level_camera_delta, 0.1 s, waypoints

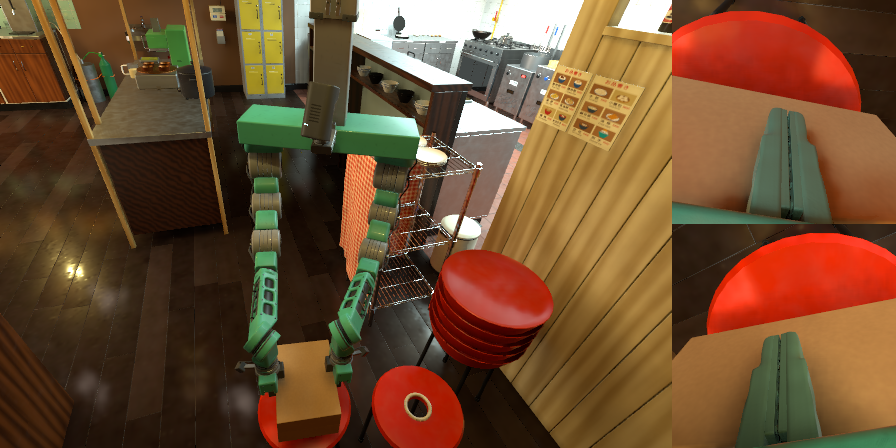R -134 1038 511, 8 99 -9, -17 10 98, 0. L 61 1040 545, -4 99 -11, 18 -11 -98, 0. Base. Camera 1605, 3 60 80, 100 -6 0

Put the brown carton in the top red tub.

R504493500500499499501 L495492500500499502500 B500500500
